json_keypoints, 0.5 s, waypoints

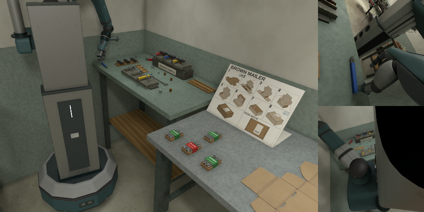R 312 -296 906, 7 15 -99, -79 61 4, 39, tips 15 10 125, 15 83 126, 7 43 74. Base. Camera -1481 72 1536, 78 -38 -50, -41 -91 4
{"arm": {"points": [304.0, -314.0, 1024.8, 335.3, -313.9, 905.3, 288.7, -278.4, 907.5], "thumb": [15.5, 9.7, 124.8], "index": [15.1, 83.4, 125.6], "middle": [6.6, 43.2, 73.8]}, "base": [0.0, 0.0, 0.000]}

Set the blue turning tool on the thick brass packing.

{"arm": {"points": [305.3, -314.9, 1013.7, 337.6, -314.2, 894.5, 290.6, -279.1, 896.4], "thumb": [15.5, 9.6, 124.8], "index": [15.1, 83.7, 125.6], "middle": [6.6, 43.2, 74.0]}}
